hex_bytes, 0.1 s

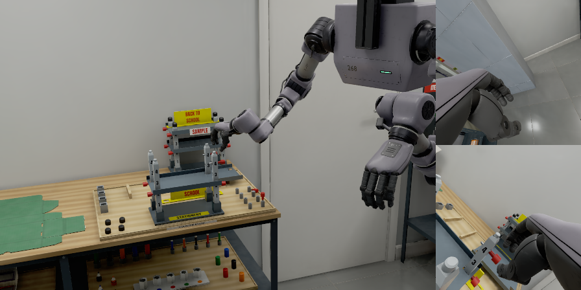R -22 629 1936, -23 91 33, -53 -40 75, 30, tips 15 24 124, 23 70 125, 5 69 125, -11 40 66, -27 38 59. L 350 489 1067, 0 100 0, 77 0 63, 38, tips 15 -21 124, 23 -73 125, 5 -73 125, -13 -74 122, -34 -74 109. Base. Camera 1738, -1 31 95, 100 4 0

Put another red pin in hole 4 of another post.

7B97887F181676F776AF08008008008008008008008008008008008008008008008008008008008008009B7800800800800800800800800800800800800800800800800800800
